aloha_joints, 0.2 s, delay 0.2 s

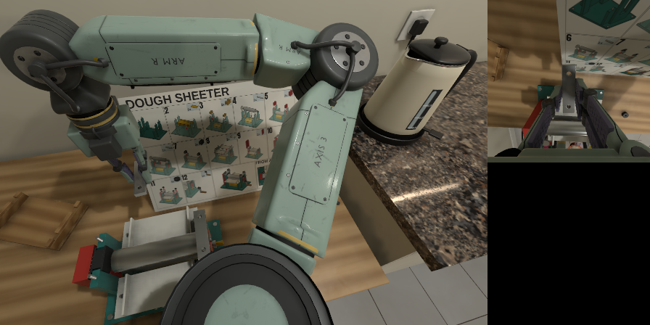R joints 27 111 -67 126 -60 96 86, 478 231 981, 0 -1 -100, 32 -95 1, 21. Torso joints 617. Base. Head 2 52. Camera 232 2 1340, 62 2 -79, 3 -100 0
[0.466, 1.933, -1.169, 2.191, -1.046, 1.671, 1.495, 0.18, 0.617, 0.000, 0.000, 0.000, 0.027, 0.907]

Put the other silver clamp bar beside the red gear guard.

[0.365, 1.988, -1.032, 2.225, -0.916, 1.707, 1.718, 0.11, 0.618, 0.000, 0.000, 0.000, 0.027, 0.907]
